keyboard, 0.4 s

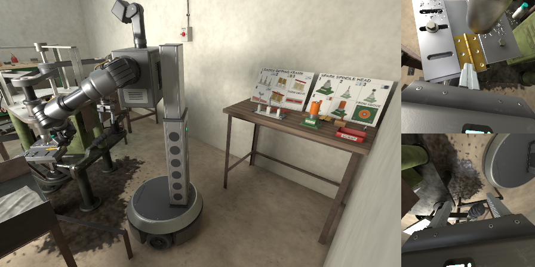R -666 567 1347, -3 99 -14, 97 0 -24, 82. L -909 665 1132, -62 76 21, 31 0 95, 0. Base. Camera 1330, 0 44 90, 100 0 0

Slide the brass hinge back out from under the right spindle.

L> a41 r9 s5
